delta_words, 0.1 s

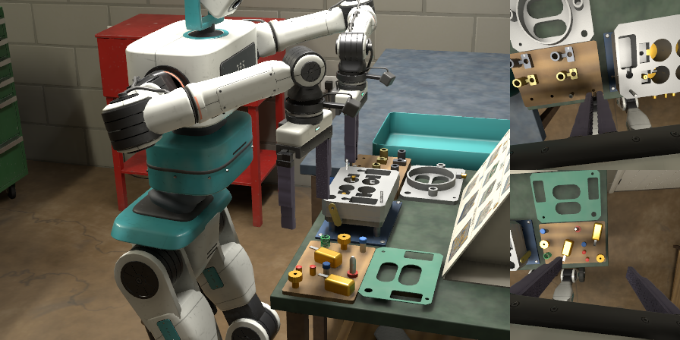R 69 625 1341, 0 100 0, -50 0 -87, 128. L 197 702 1773, 0 100 0, -32 0 -95, 9. Base. Camera 794, -1 38 92, 100 4 0

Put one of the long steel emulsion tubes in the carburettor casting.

R right 0 L right 8 up 36 near 25 tipaway 0 close 9 B500500500
